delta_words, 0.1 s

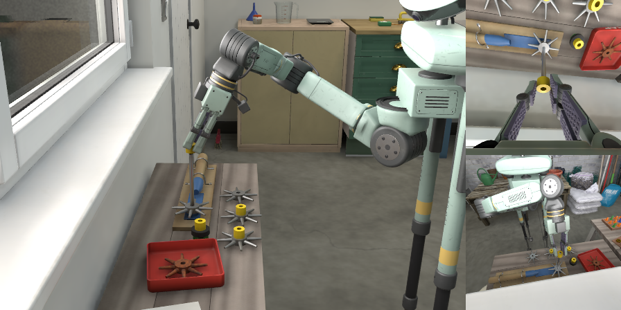R -93 435 1273, -44 90 -4, 10 0 -100, 24. Base. Camera 644, 0 35 94, 100 0 0

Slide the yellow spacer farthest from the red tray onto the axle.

R down 6 tipaway 0 close 6
